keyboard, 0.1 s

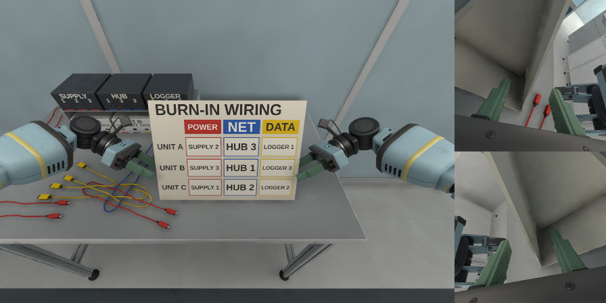R 207 459 332, -84 47 -28, -1 51 86, 56. L -219 455 337, 85 46 -27, 0 -50 -86, 56. Base. Head 0 48. Camera 547, 0 74 67, 100 0 0

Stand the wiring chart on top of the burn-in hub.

R> a11 L> d11
